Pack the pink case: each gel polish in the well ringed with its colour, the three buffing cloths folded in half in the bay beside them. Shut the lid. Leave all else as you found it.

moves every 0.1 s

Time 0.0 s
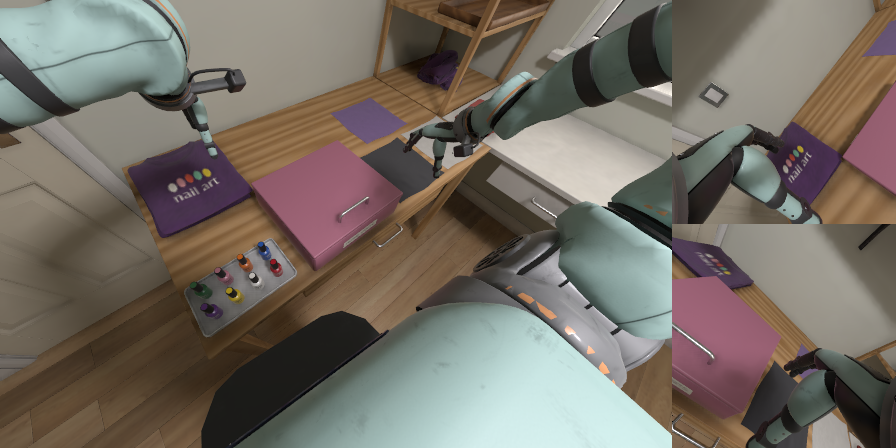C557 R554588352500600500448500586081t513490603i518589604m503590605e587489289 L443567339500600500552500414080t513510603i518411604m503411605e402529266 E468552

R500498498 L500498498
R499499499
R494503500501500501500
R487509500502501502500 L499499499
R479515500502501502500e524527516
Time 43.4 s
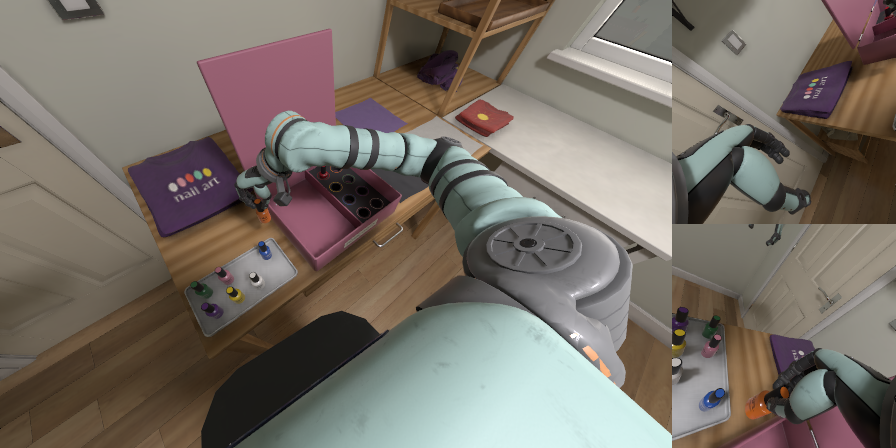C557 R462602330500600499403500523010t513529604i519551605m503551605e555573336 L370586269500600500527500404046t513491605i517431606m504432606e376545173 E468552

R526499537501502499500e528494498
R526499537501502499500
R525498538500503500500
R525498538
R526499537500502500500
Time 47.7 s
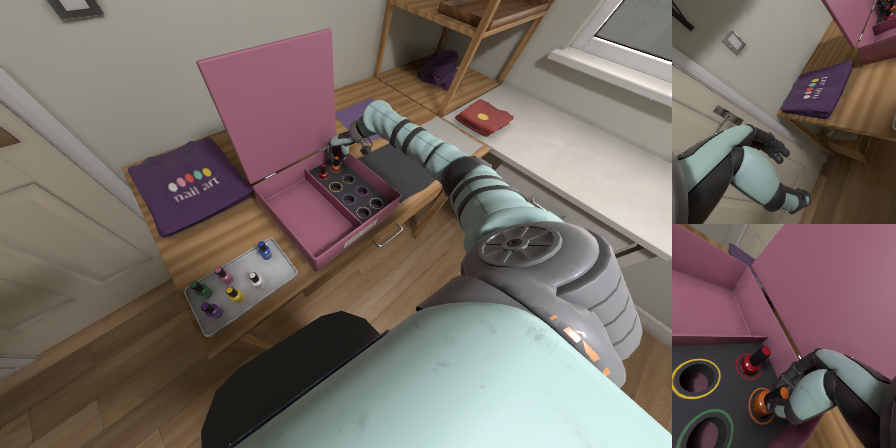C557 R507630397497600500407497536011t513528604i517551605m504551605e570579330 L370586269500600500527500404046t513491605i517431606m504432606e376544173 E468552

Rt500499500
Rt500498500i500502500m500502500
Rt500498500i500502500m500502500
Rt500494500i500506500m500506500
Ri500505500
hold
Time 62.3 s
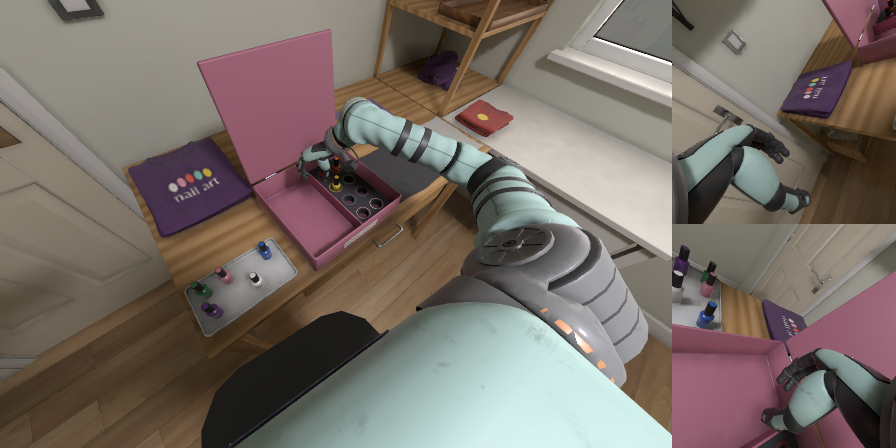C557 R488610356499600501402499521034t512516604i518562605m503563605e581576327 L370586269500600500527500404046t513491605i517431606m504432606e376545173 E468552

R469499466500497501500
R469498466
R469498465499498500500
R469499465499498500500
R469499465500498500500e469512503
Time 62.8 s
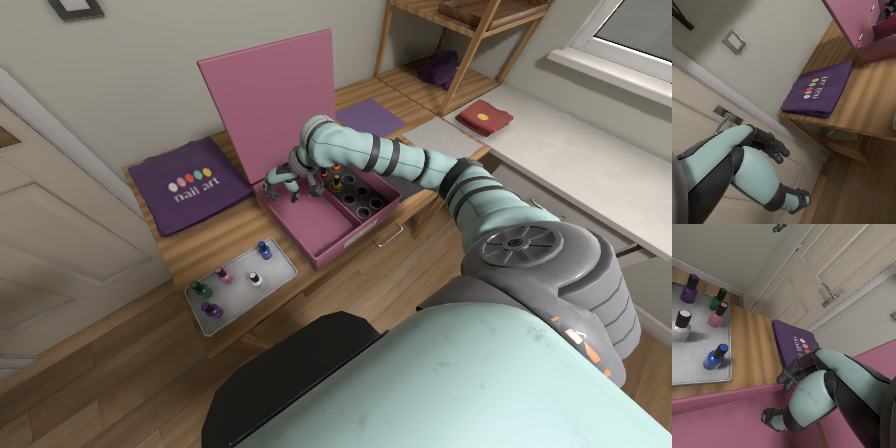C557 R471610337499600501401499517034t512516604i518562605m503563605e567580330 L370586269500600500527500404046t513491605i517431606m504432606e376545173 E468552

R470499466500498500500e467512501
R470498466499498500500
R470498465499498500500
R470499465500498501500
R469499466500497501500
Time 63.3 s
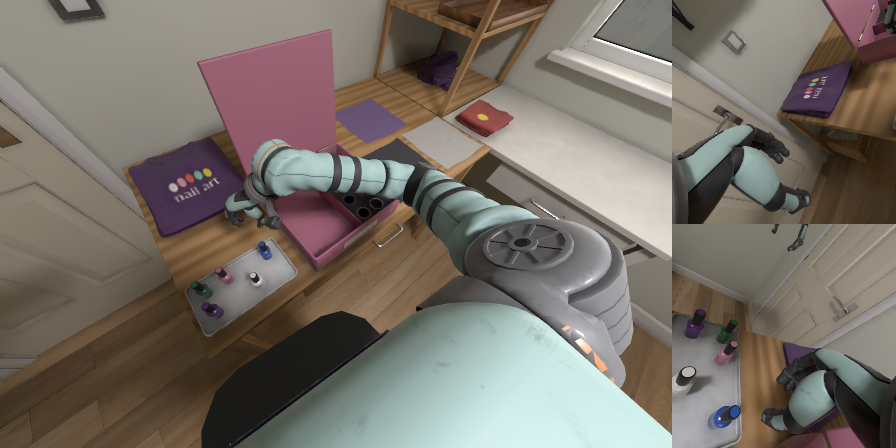C557 R453610319500600501401500513034t512516604i518562605m503563605e548585331 L370586269500600500527500404046t513491605i517431606m504432606e376545173 E468552

R470498466
R470498466499498500500
R470498466499498500500e460505489
R470498466500498500500e461505486
R471500466500498501500
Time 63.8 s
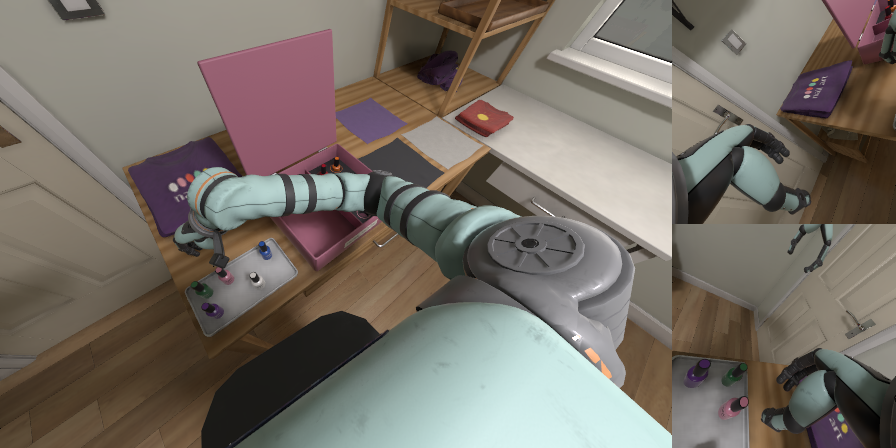C557 R435610300501600500400501509034t512516604i518562605m503563605e526587326 L370586269500600500527500404046t513491605i517431606m504432606e376545173 E468552

R472507468500498501500
R476516472500498500500
R486524482
R495529492
R500528498
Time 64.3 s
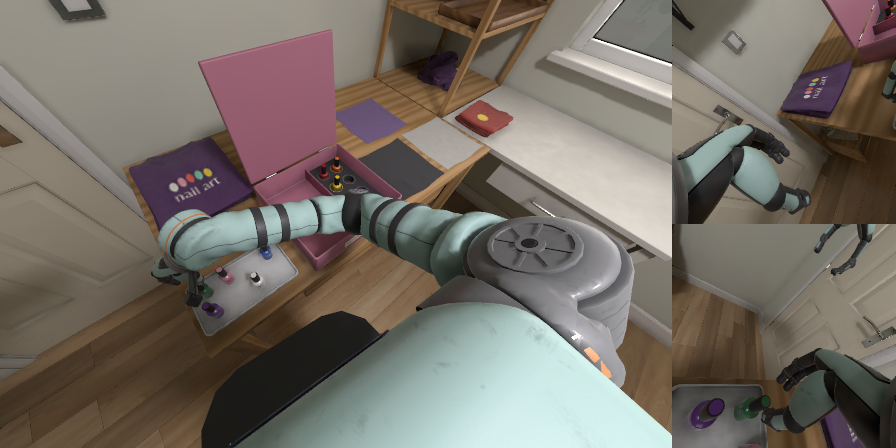C557 R426622290501600500400501507034t512516604i518562605m503563605e516592318 L370586269500600500527500404046t513491605i517431606m504432606e376545173 E468552

R502524500
R502517500
R501511500
R501505500
hold
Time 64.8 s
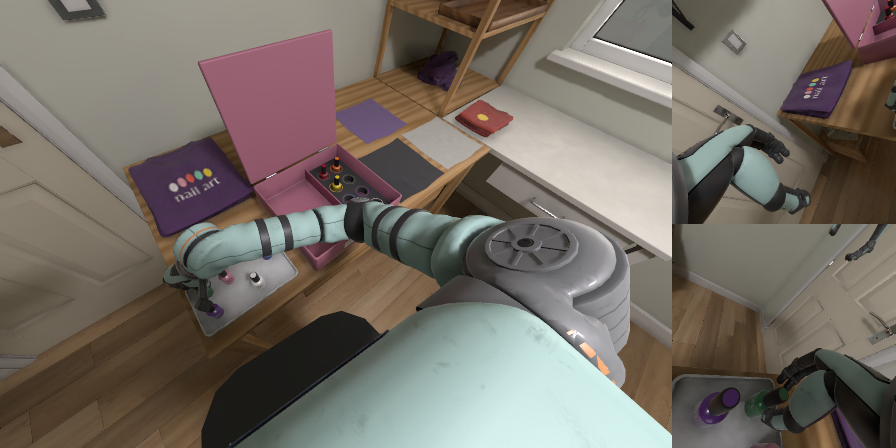C557 R426630290501600500400501507034t512516604i518562605m503563605e518596315 L370586269500600500527500404046t513491605i517431606m504432606e376545173 E468552

hold
Rt500503500i500497500m500497500
Rt500506500i500494500m500495500
Rm500495500
Rt500504500i500494500m500495500
Rt500504500i500494500m500495500
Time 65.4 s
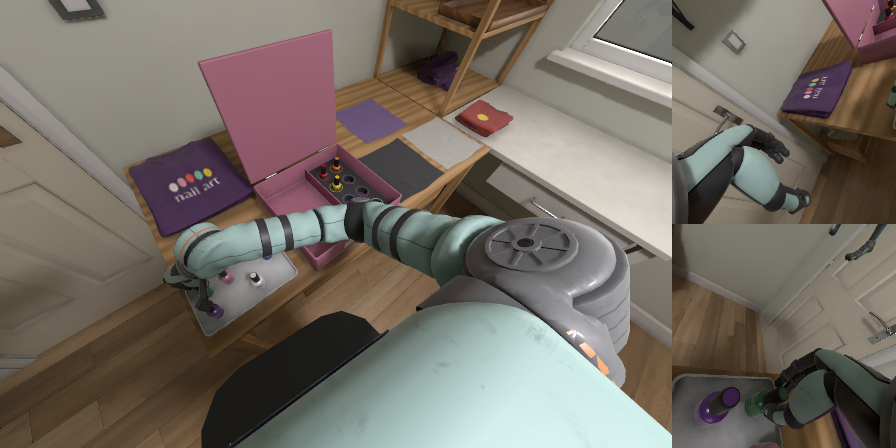C557 R426630290501600500400501507021t513522604i518555606m503556605e518596315 L370586269500600500527500404046t513491605i517431606m504432606e376545173 E468552

Rt500504500i500494500m500495500
Rt500504500i500494500m500495500
Rt500504500i500494500m500495500
Rt500499500i500499500m500494500
Rm500494500
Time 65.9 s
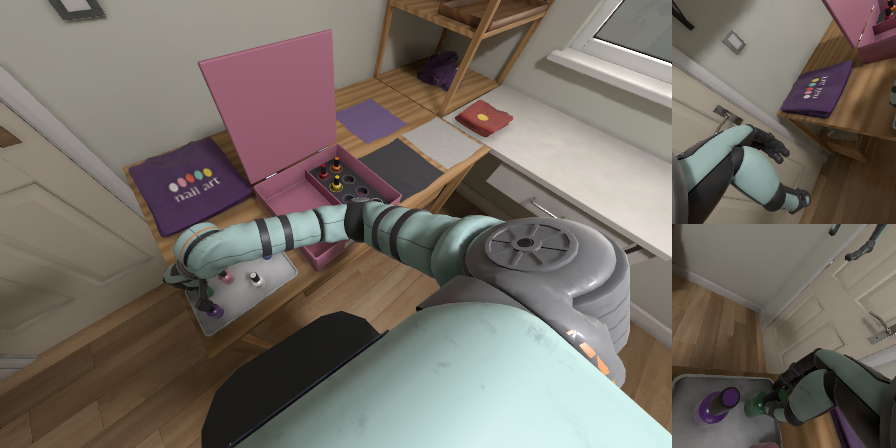C557 R426630290500600500400500507013t512524605i518550606m503549606e518596315 L370586269500600500527500404046t513491605i517431606m504432606e376545173 E468552

Rt500503500i499496499m500499500
Rt501511498i499492498m500499499
Rt501515496i499490497m500499498
Rm500497498
hold
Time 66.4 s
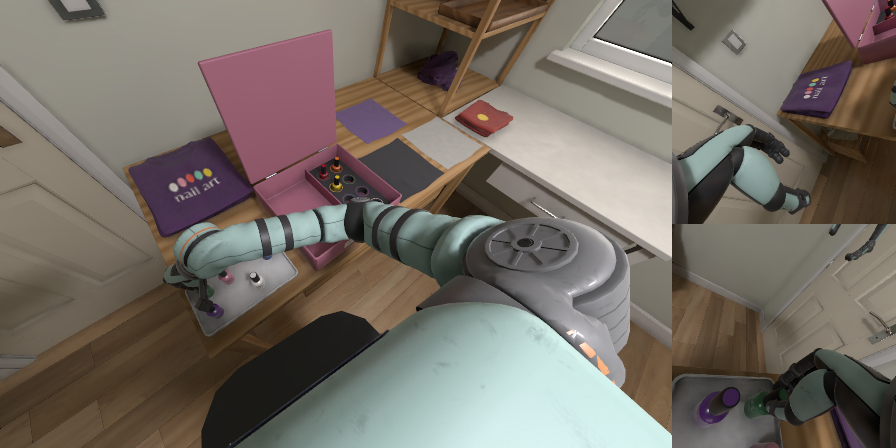C557 R426630290501600500400501507011t512526605i518549606m503549605e518596315 L370586269500600500527500404046t513491605i517431606m504432606e376545173 E468552

Ri500490496
hold
hold
R501492499
R501484499
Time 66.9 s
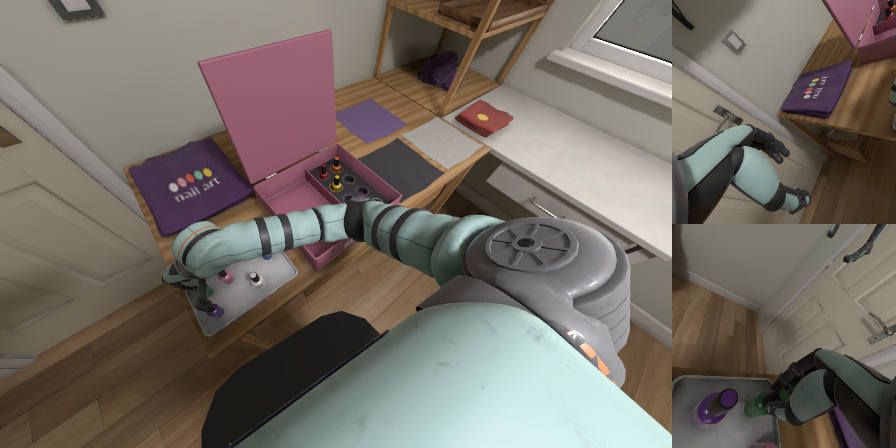C557 R426628290501600500400501507010t511526604i519548606m503549605e517596315 L370586269500600500527500404046t513491605i517431606m504432606e376545173 E468552

R501476500
R501469500
R501461500
R503455502t504514496i498490496m501496498
R511458509t504516495i498489496m501495498
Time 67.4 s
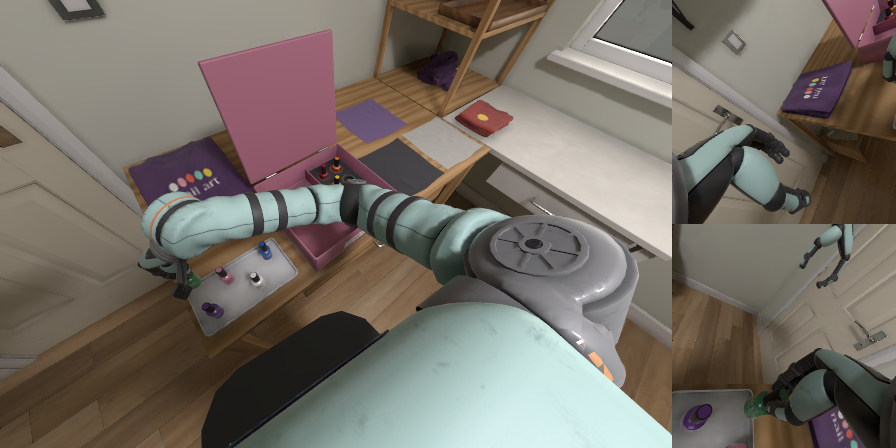C557 R427609291500600500400500507010t512526605i518549606m503549605e514588320 L370586269500600500527500404046t513491605i517431606m504432606e376545173 E468552

R519466517t504517494i498487495
R526479526500501500500
R531492532500503500500
R533498534500503500500
R534499533500503500500
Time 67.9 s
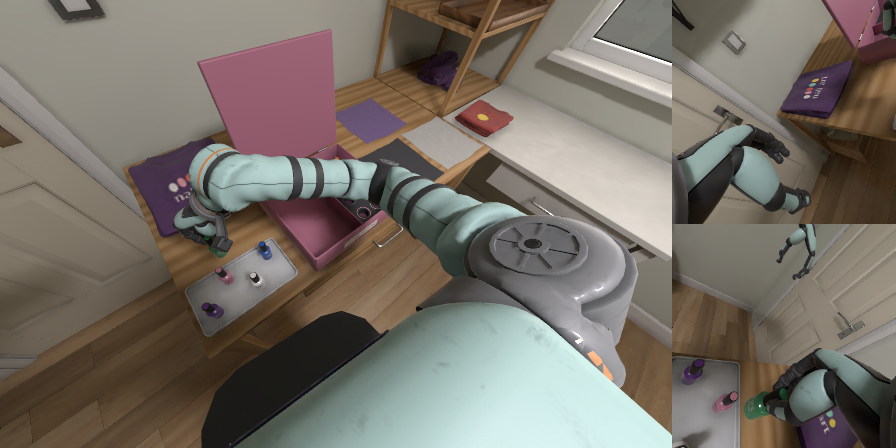C557 R442602307500600500401500511010t513526604i517549606m504548605e528583329 L370586269500600500527500404046t513491605i517431606m504432606e376545173 E468552

R533499533e538502508
R533499533500502499500
R533499533500503499500
R533499533500503500500
R533499533500502500500t501512496i500490496m500497498
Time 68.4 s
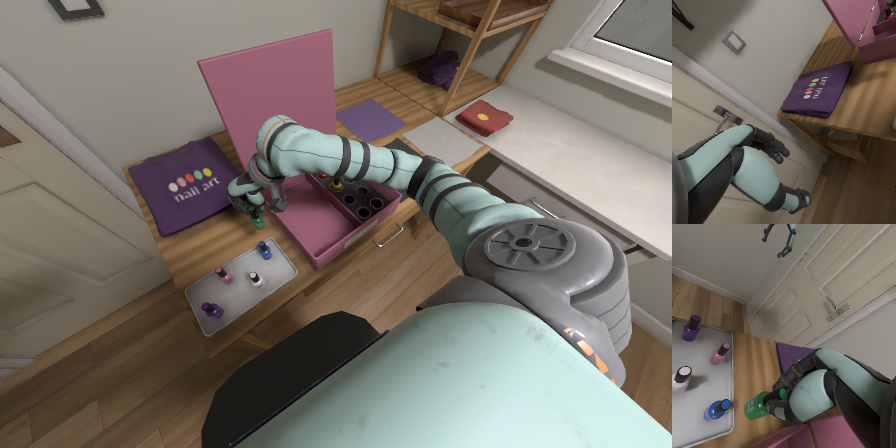C557 R460602325500600500401500515010t513526604i517549606m504548605e550582332 L370586269500600500527500404046t513491605i517431606m504432606e376545173 E468552

R533499533500502500500e534496498
R533499534500502499500t502514496i500489496m500496498e533496496
R533498533500502499500t502516495i499488495e531495496
R533498533501503500500t503517494i499487495m500495498
R532499533501503500500
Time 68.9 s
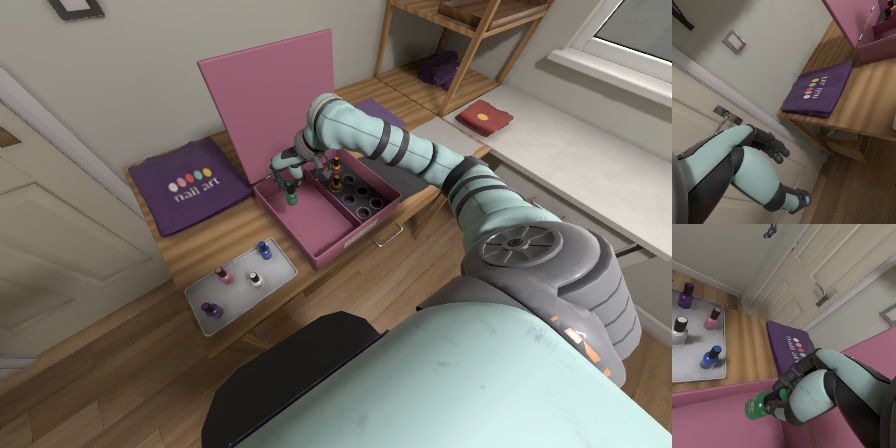C557 R478602344500600500402500520010t512526604i518549606m503548605e569579330 L370586269500600500527500404046t513491605i517431606m504432606e376545173 E468552

R532499533500502500500t503515496i499488496m500496499
R533499533500502500500t503516495i499487495m501496498
R533499533500503499500
R532498533500503499500e516496494
R532498533501502500500
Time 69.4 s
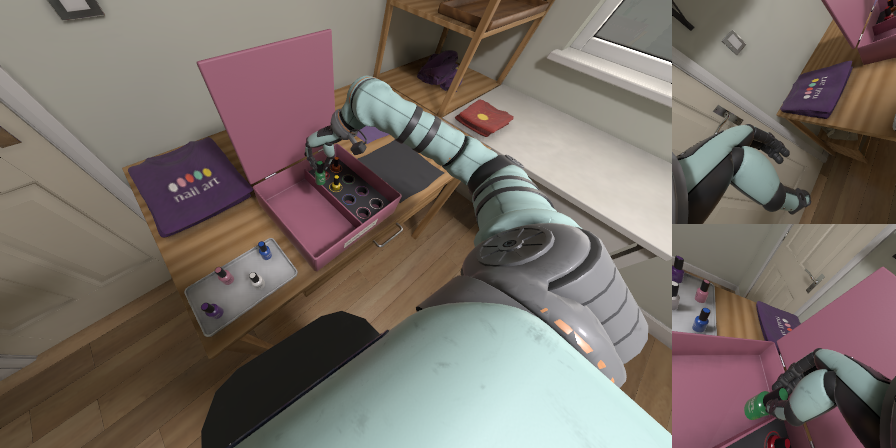C557 R495602362500600499403500524010t512526604i518549606m504548605e581575327 L370586269500600500527500404046t513491605i517431606m504432606e376545173 E468552

R533499532501502500500
R533499532500503499500
R532500533500503499500
R531506531501503500500
R528513528
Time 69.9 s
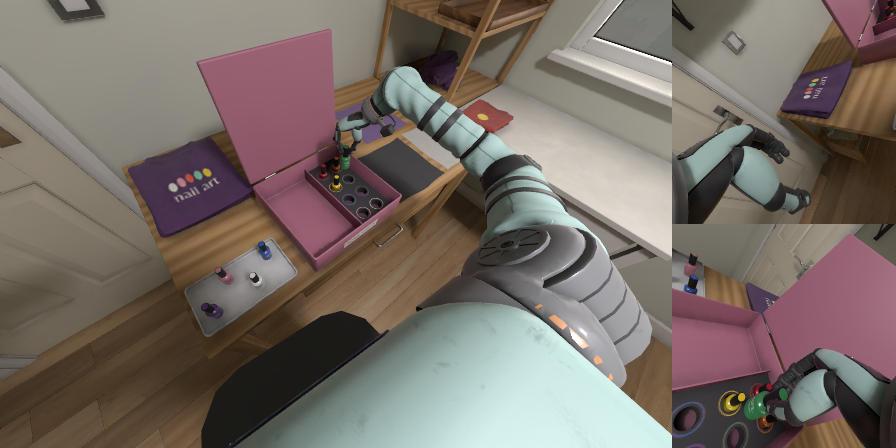C557 R513604380500600500404500528010t512526604i518549606m504548605e586573325 L370586269500600500527500404046t513491605i517431606m504432606e376545173 E468552

R520521520
R511527511
R505526504
R502522500
R501516499t502514496i499488496m500496499
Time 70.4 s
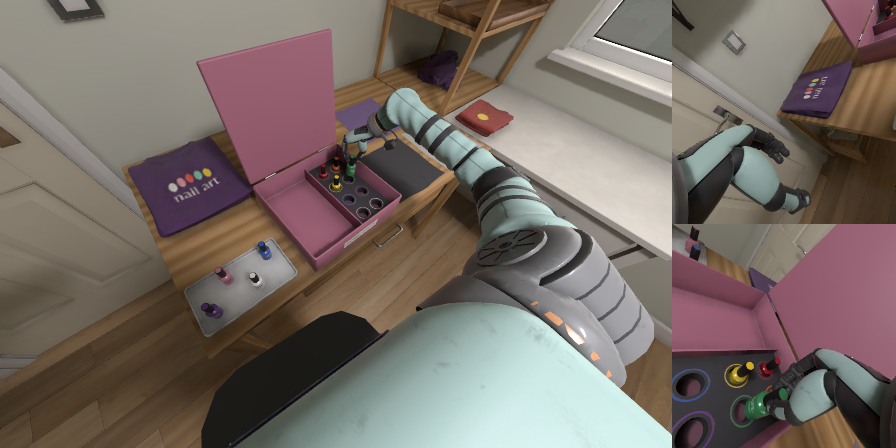C557 R518618385500600500404500528010t512526604i518549606m504548605e584579323 L370586269500600500527500404046t513491605i517431606m504432606e376545173 E468552

R500511498500501500500t502512496i499490496m500497499
R500505499
hold
hold
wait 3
R500498498
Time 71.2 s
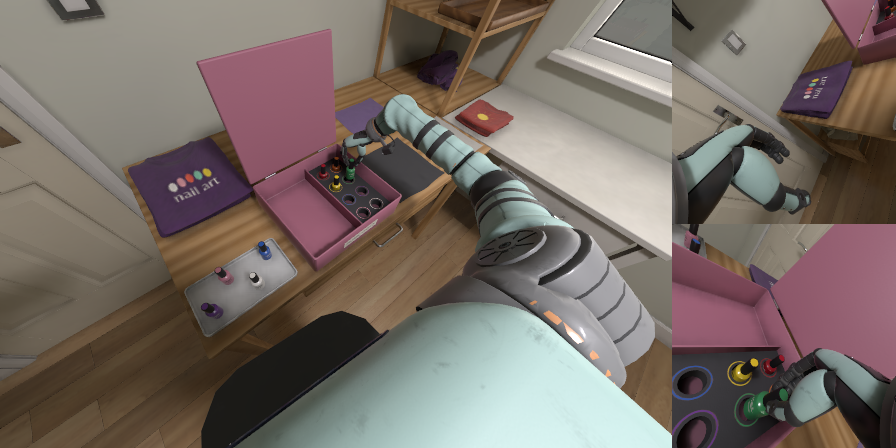C557 R517620385500600500404500529010t512525604i518549606m504548605e584581322 L370586269500600500527500404046t513491605i517431606m504432606e376545173 E468552

hold
hold
hold
R500501499
R500504499501500501500
R500505499
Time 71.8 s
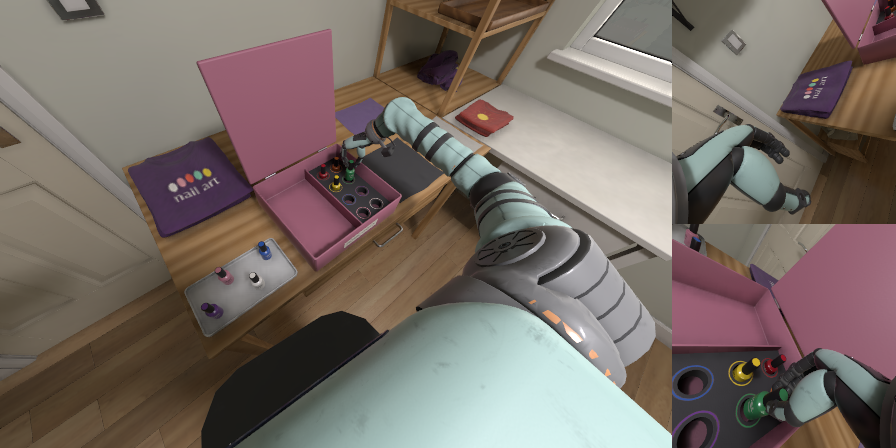C557 R517622385499600501404499529010t512525604i518549606m504548605e584581322 L370586269500600500527500404046t513491605i517431606m504432606e376545173 E468552

R500506499500500501500
R500508499
R501510500
R501511499
R500510499
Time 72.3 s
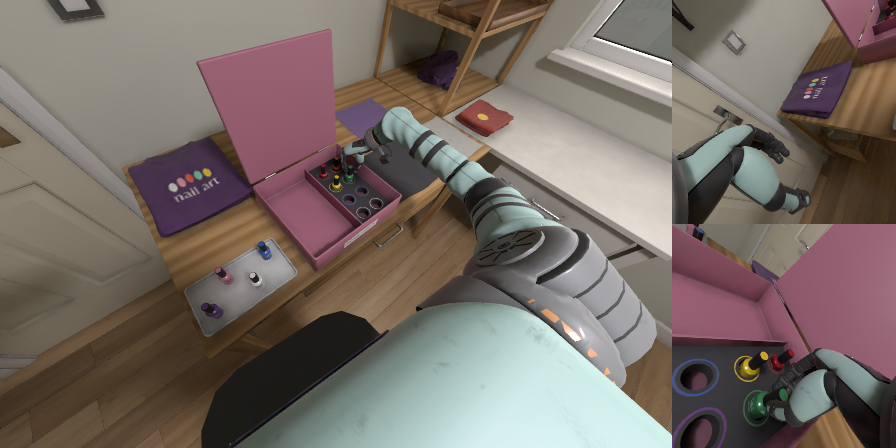C557 R517628385498600500404498529010t512525604i518549606m504548605e583584321 L370586269500600500527500404046t513491605i517431606m504432606e376545173 E468552

R501508499e495508498
R501505499t502509498i499492498m500498499
Rt501503499i500497499m500499499
Rt500499500i500501500m500501500
Rt500499500m500502500
Rt500499500i500502500m500502500
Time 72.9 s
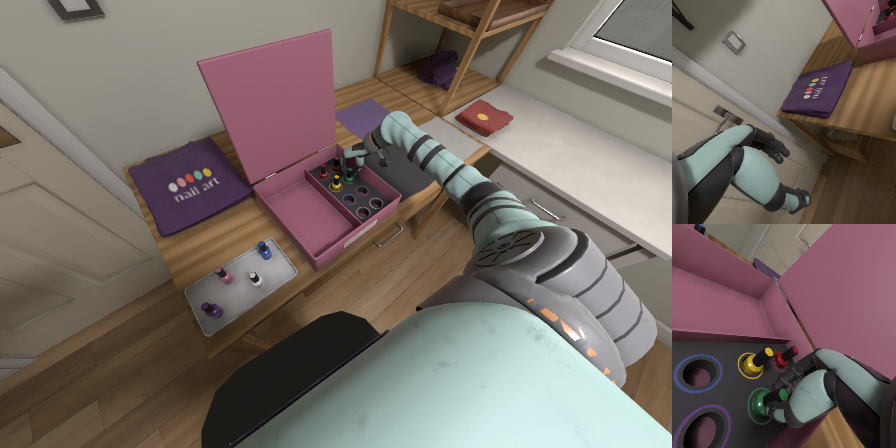C557 R517630385498600500404498529014t512523604i518550606m503550605e582586320 L370586269500600500527500404046t513491605i517431606m504432606e376545173 E468552

Rt500498500i500502500m500503500
Rt500494500i500507499m500507500
Ri500508499m500508500
Rt500497500
Rt500501500
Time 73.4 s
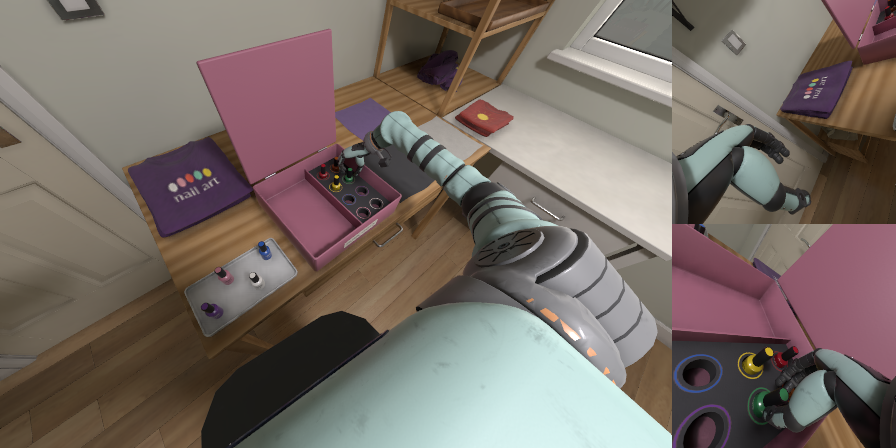C557 R517630385498600500404498529028t512519604i518559605m503559605e582586320 L370586269500600500527500404046t513491605i517431606m504432606e376545173 E468552

hold
Ri499500500
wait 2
R500493499t500499500i500501500m500501500
R500485499
R500477499
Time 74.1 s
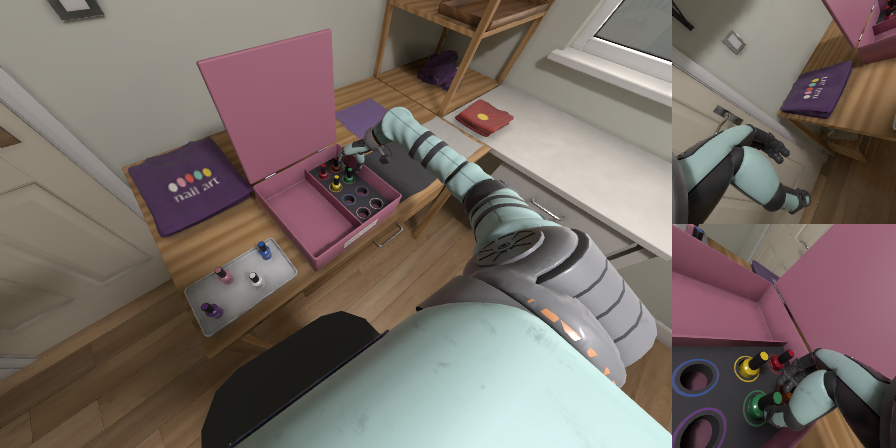C557 R517626385498600500404498529028t512519604i518560605m503560605e582585320 L370586269500600500527500404046t513491605i517431606m504432606e376545173 E468552

R500471499
R496466494
R490465486t500497500i500503500m500503500
R482473477500499500500
R476485470500498500500
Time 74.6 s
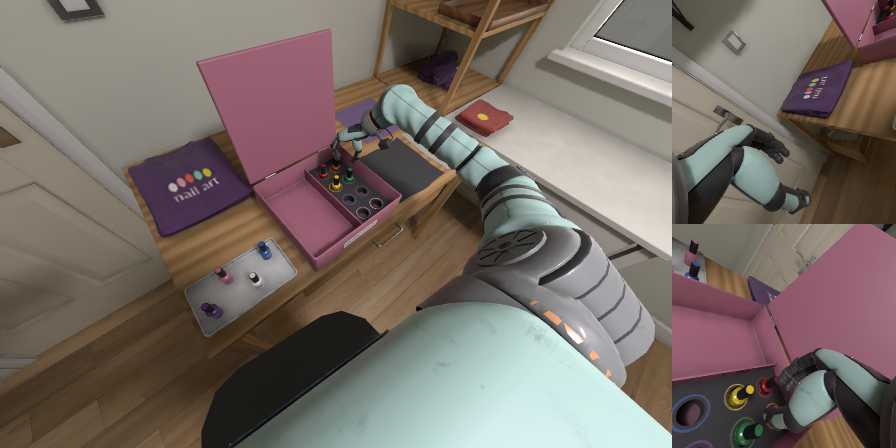C557 R511610377499600501404499528033t512517604i518562605m503562605e586578322 L370586269500600500527500404046t513491605i517431606m504432606e376545173 E468552

R473493467500498500500
R472498465499498500500
R472499465e491508501
R472499466499498500500
R472499466
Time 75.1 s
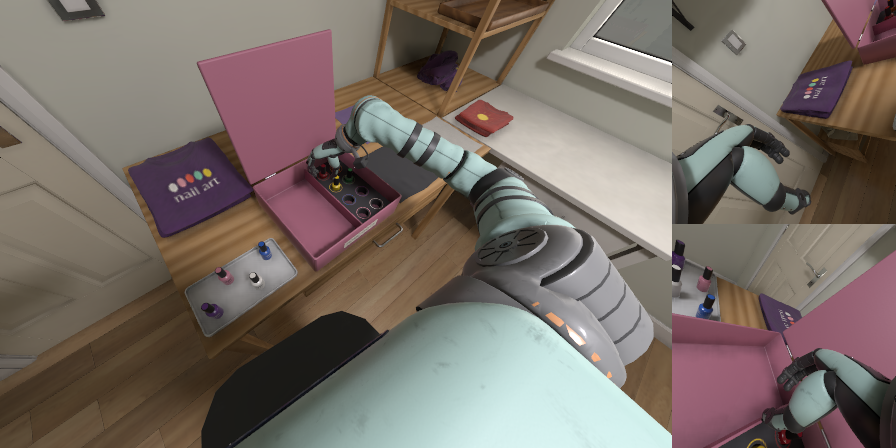C557 R495610359500600500403500525034t512516604i518563605m503563605e583580323 L370586269500600500527500404046t513491605i517431606m504432606e376545173 E468552

R473498466500498501500
R473498465500498501500
R472499466e480510504
R472499466500499500500e476512504
R473498466500498500500e475510505
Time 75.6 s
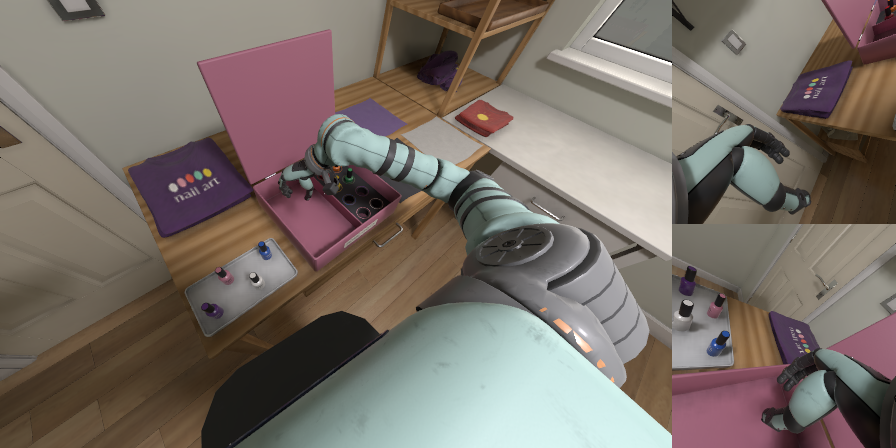C557 R479610340500600501403500523034t512516604i518563605m503563605e573584326 L370586269500600500527500404046t513491605i517431606m504432606e376545173 E468552

R473498466499498500500e473509505
R472498466499498500500e470509503
R472499466500498500500
R473501466500498500500
R476509469
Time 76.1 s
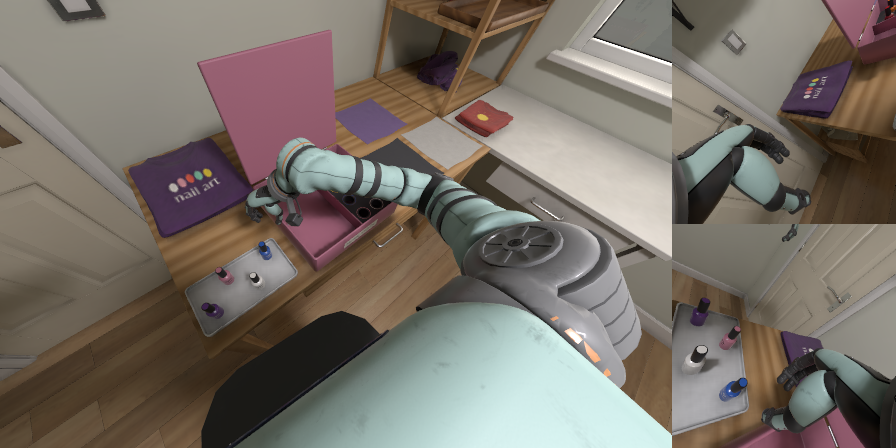C557 R463611322501600500402501520034t512516604i518563605m503563605e557589328 L370586269500600500527500404046t513491605i517431606m504432606e376545173 E468552

R480518474
R488525484500499501500
R496528493
R501526498
R502522499
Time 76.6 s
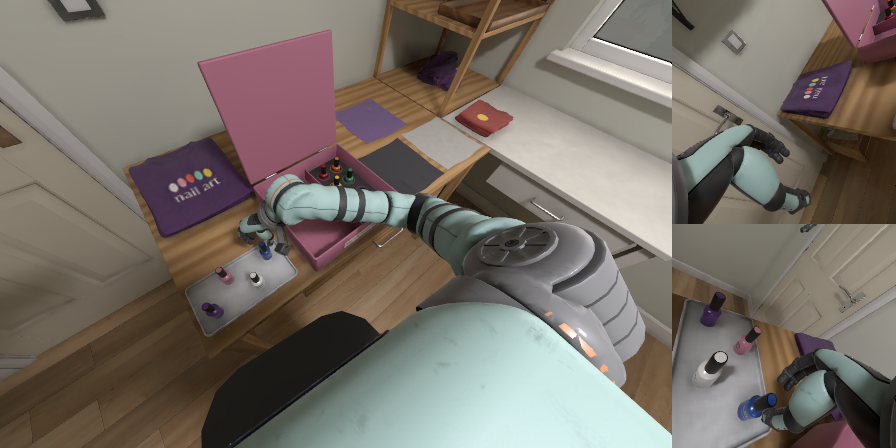C557 R458625316500600500402500519034t512516604i518563605m503563605e552598321 L370586269500600500527500404046t513491605i517431606m504432606e376545173 E468552

R501516500
R501511500
R501505499
hold
hold
Rt501504500i500498500m500497500
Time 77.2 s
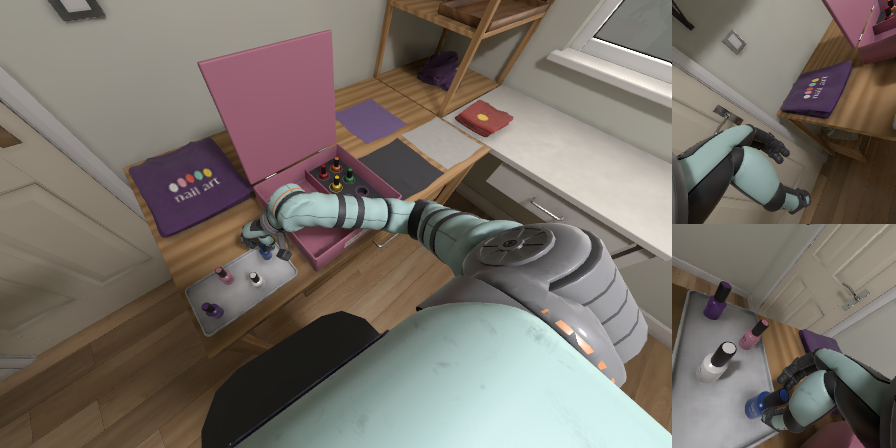C557 R458630316500600500402500519034t512516604i518563605m503563605e553600319 L370586269500600500527500404046t513491605i517431606m504432606e376545173 E468552

Rt501506500i500496500m500495500
Ri500496500m500495500
Rt500505500i500496500m500495500
Rt500504500i500496500m500495500
Rt500504500i500496500m500495500
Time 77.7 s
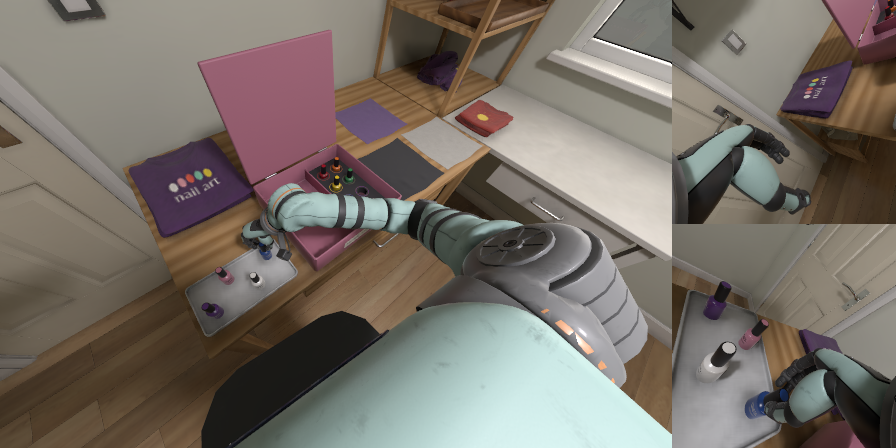C557 R458630316500600500402500519019t513524605i518556605m503555605e553600319 L370586269500600500527500404046t513491605i517431606m504432606e376545173 E468552

Rt500504500i500496500m500495500
Rt500504500i500496500m500495500
Rt500504500i500496500m500495500
Rt500499500i500496500m500500499
Ri500495500m500501499
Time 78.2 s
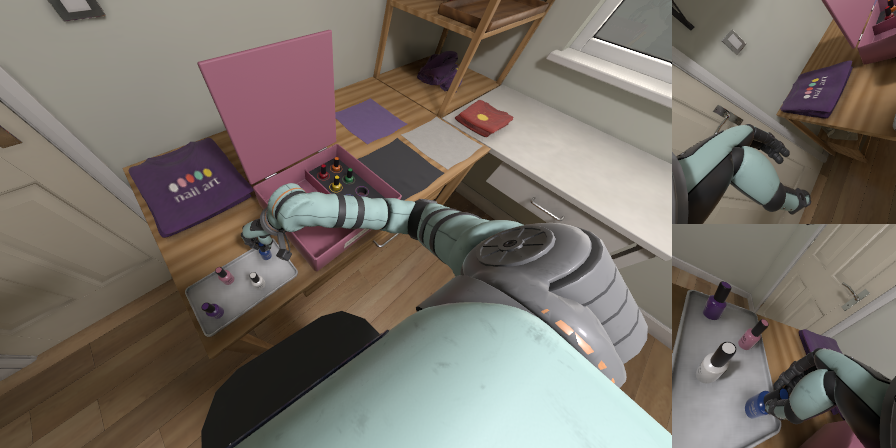C557 R458630316500600500402500519014t513525605i518551605m503551605e553600319 L370586269500600500527500404046t513491605i517431606m504432606e376545173 E468552

Rt500506498i500499499m500497499
Rt501513496i500497498m500494499
Rm500495499
Rt500512497i500495498m500495498
Rt500512497i499494499m501494498
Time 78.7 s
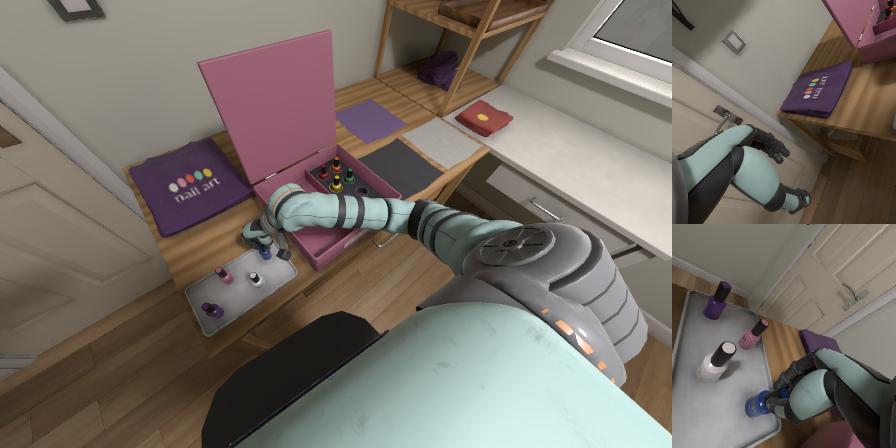C557 R458630316500600500402500519010t514528604i518551605m503551606e553600319 L370586269500600500527500404046t513491605i517431606m504432606e376545173 E468552

hold
Ri499494498
hold
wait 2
R502499500
R502500501
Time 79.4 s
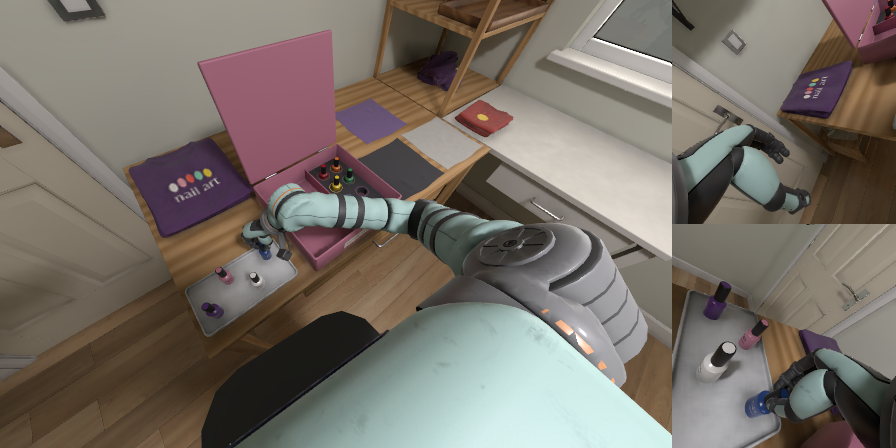C557 R458630316500600500402500519010t514528605i517551605m504551606e553600319 L370586269500600500527500404046t513491605i517431606m504432606e376545173 E468552

hold
Rt500512496i500494498m500493497
Rt500514495i500493498
Rt500516494i500492497m500492496
R501496500
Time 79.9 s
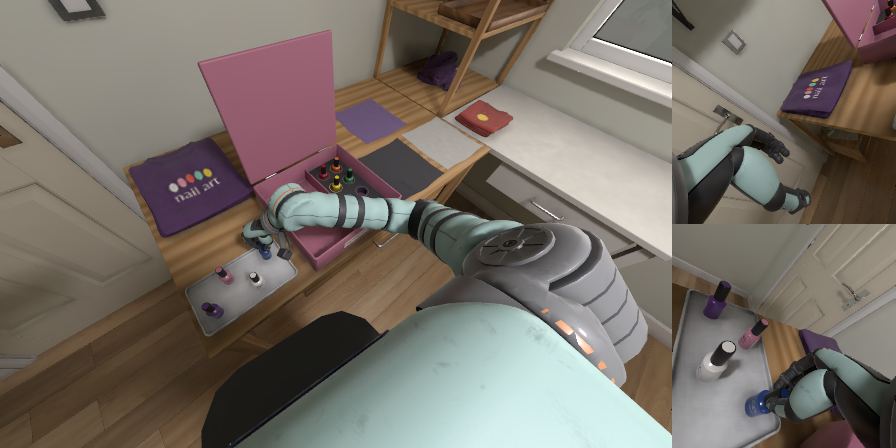C557 R458630316500600500402500519010t514528604i518551605m503550606e554600319 L370586269500600500527500404046t513491605i517431606m504432606e376545173 E468552

R502490500
R502482499t500513496i499494498
R501474499t499511496i500495498m501493497e494492508
R501466500e491488512
R501459500t499512496
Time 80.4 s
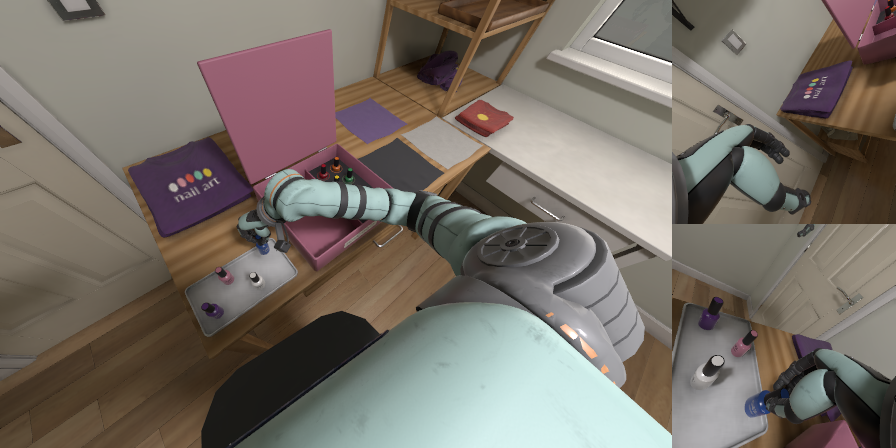C557 R459619316500600500402500519010t513528604i518550604m503550605e552596323 L370586269500600500527500404046t513491605i517431606m504432606e376545173 E468552

R505457503t500514496i499494499
R513461509t500516495i499493498m501492497
R522470516t500516494m501492496
R530484523i499492497
R534494527m500491496e536493497
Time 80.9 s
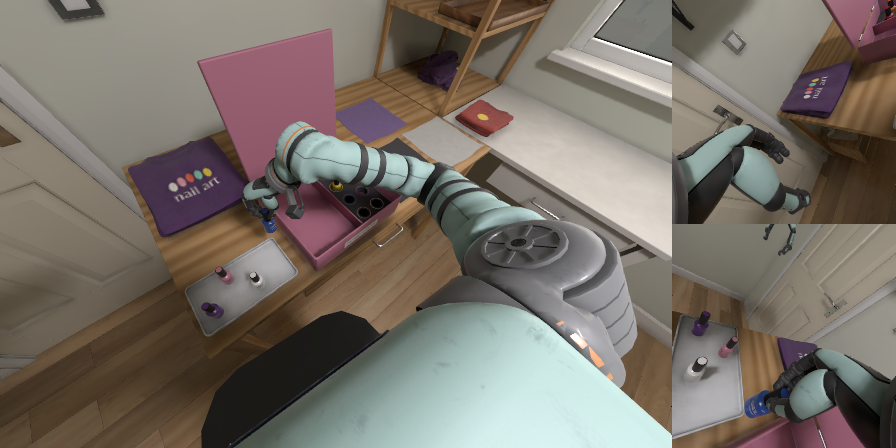C557 R467602323500600500402500519010t513528604i518550605m504551606e559584330 L370586269500600500527500404046t513491605i517431606m504432606e376545173 E468552

R536498527e537496493
R536499527e536494492
R535499527
R535499528
R535499528
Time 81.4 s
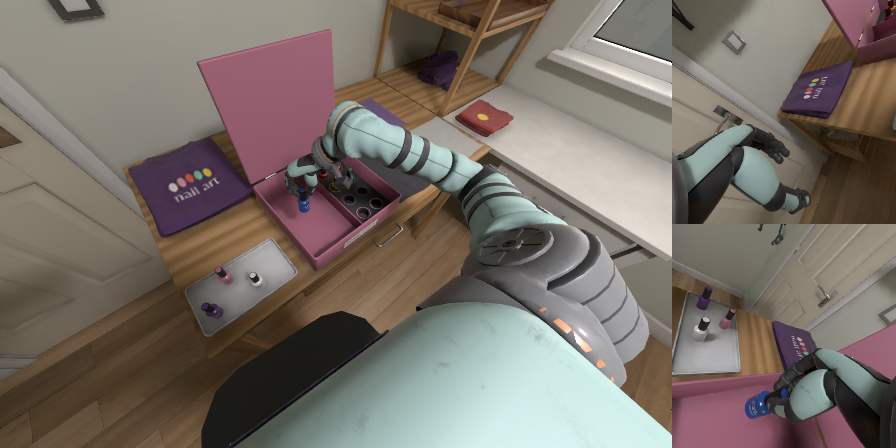C557 R486602338499600500402499519009t513528604i517550605m503550605e579580325 L370586269500600500527500404046t513491605i517431606m504432606e376545173 E468552

R535499527e525493489
R535499527e522494489
R535499527e520493490
R535499527e518494490
R534503527
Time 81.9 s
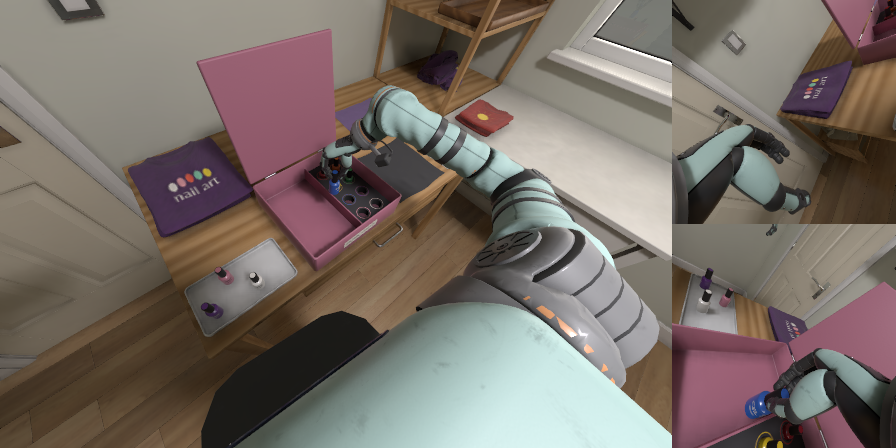C557 R506602354499600500402499519009t513528604i517550605m503550605e592576319 L370586269500600500527500404046t513491605i517431606m504432606e376545173 E468552

R532511525
R525519519
R516525512
R508527505
R502524501
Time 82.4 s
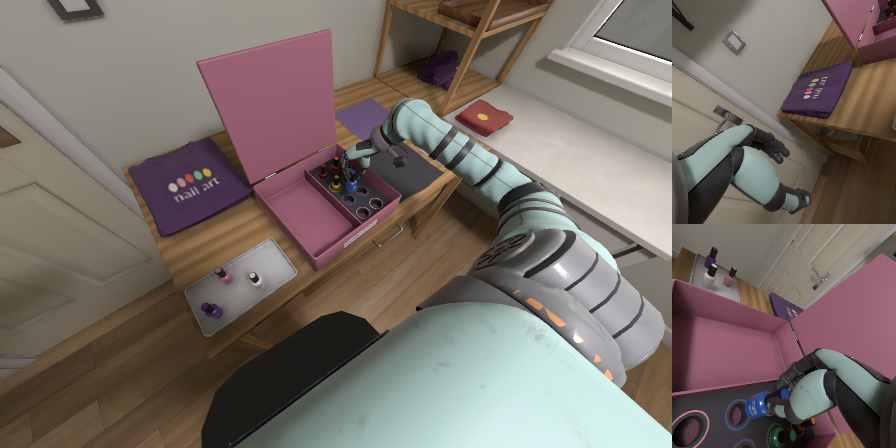C557 R517613363499600500402499519009t513528604i517550605m503550605e595580314 L370586269500600500527500404046t513491605i517431606m504432606e376545173 E468552

R500519499t499513496i500494498
R500513499t498510497i500496499m501492497
R501507499
hold
Rt499511496m501492496
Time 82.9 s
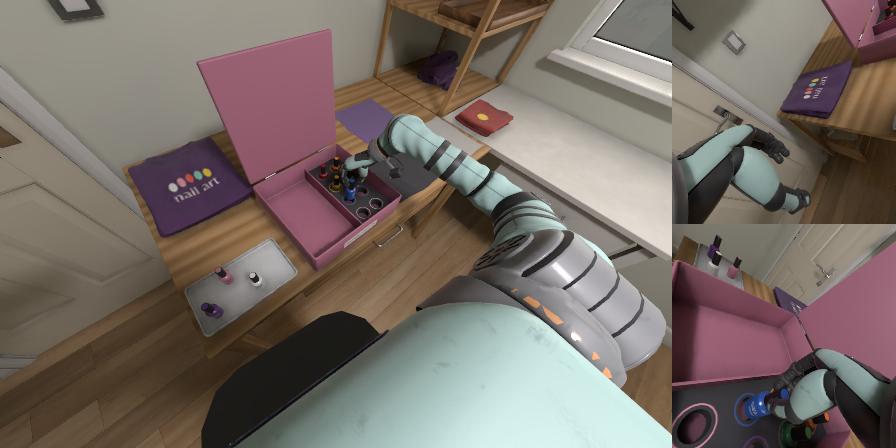C557 R517620363500600500402500519010t513527605i517550605m503550606e594584312 L370586269500600500527500404046t513491605i517431606m504432606e376545173 E468552

R500499499
hold
R501500498t499513496i500495498
R501502498500500501500
R501504498
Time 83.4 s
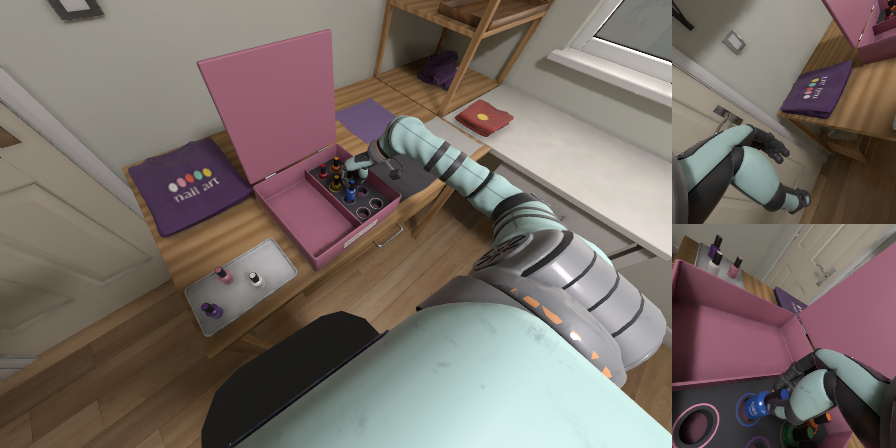C557 R517621363499600500402499519010t513527604i518550605m503550605e594585312 L370586269500600500527500404046t513491605i517431606m504432606e376545173 E468552

R501505499t500514496
R500507499m501492496e496509497
R500509499
R500510499t500515495i500494498m501491495
R501511499
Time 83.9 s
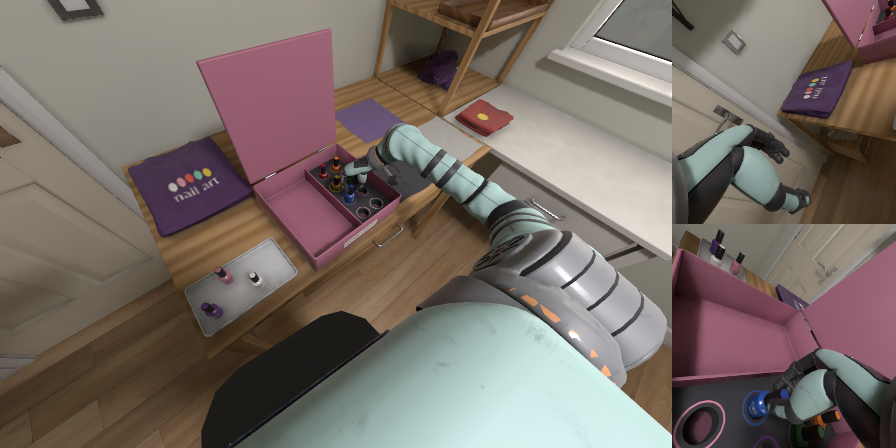C557 R517626363499600500402499519010t513527605i518550605m504550605e593588310 L370586269500600500527500404046t513491605i517431606m504432606e376545173 E468552

R501510499i499494498
R501506499
R500503499t500508498i500497499m500495498
Rt500501500i501500500m500500501
Rt500499500i500501500m500501500
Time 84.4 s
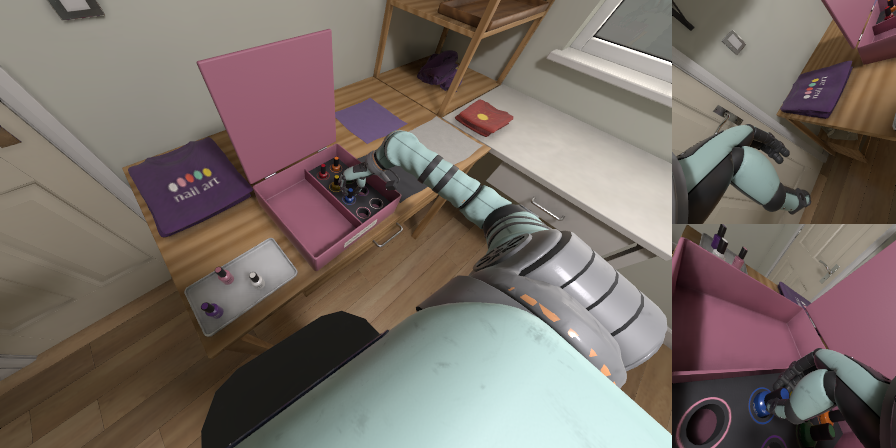C557 R517630363499600500402499519011t513527605i519550605m504551605e592590309 L370586269500600500527500404046t513491605i517431606m504432606e376545173 E468552

Rt500498500i500502500m500501500
Rt500498500i500502500m500502500
Rt500497500i500503500m500503500
Rt500494499i500507500m500506499
Rt500496500m500505500
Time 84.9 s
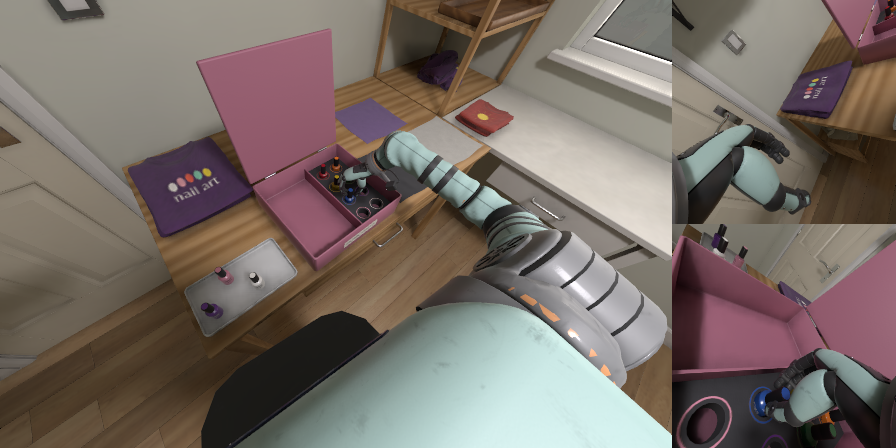C557 R517630362499600500402499519020t513523605i518555605m504555605e592590309 L370586269500600500527500404046t513491605i517431606m504432606e376545173 E468552

Ri499504501
Rt500499500m499501500
hold
hold
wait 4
R500498499e503492503
